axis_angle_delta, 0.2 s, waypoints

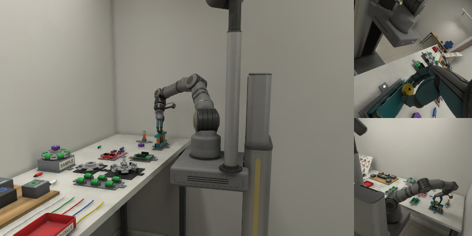R 357 -286 98, 0 -1 -100, -12 99 -1, 29, tips 13 17 105, 20 59 105, 5 59 106. Base. Camera -125 1271 436, 24 -96 -16, -97 -24 0

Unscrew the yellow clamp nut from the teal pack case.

position: 0.0 0.0 0.1; rotation: 0.00 0.00 -1.00 31.0; gripper: 4.4; thumb: 0.0 -0.7 0.0; index: 0.0 0.8 0.0; middle: 0.0 0.8 0.0
base: 0.0 0.0 0.0
